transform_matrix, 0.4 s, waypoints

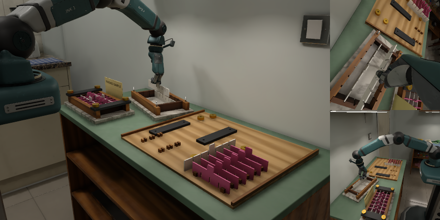R 665 216 942, 8 51 -85, -39 -77 -50, 0, tips 37 57 116, 20 45 119, 5 40 110. Base. Camera -95 -826 1254, 58 74 -33, 78 -62 -1
matrix: 0.918 -0.387 0.082 0.665 -0.372 -0.773 0.513 0.216 -0.135 -0.502 -0.854 0.942; gripper: 0.000; thumb: 0.037 0.057 0.116; index: 0.020 0.045 0.119; middle: 0.005 0.040 0.110
base: 0.000 0.000 0.000

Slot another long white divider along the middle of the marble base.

matrix: 0.920 -0.382 0.086 0.667 -0.369 -0.773 0.516 0.217 -0.131 -0.507 -0.852 0.930; thumb: 0.030 0.060 0.116; index: 0.020 0.042 0.117
